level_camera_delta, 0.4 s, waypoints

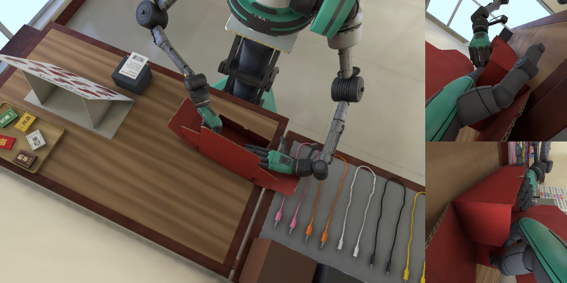R 4 927 336, -30 68 -66, 91 0 -41, 0, tips 13 41 124, 21 55 126, 4 54 125, -13 52 122, -27 51 109. L 215 962 253, -51 86 -3, 78 44 -45, 93, tips 117 -42 41, 22 -146 94, 4 -153 102, -17 -144 98, -39 -123 84. Base. Camera 975, 3 94 34, 100 -3 0

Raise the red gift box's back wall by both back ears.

R499504500501500500500t503513495i499491496m500497499r500498499l500500500 L504504508515500494501t500500500i511497496m500500500r500500500 B500500500
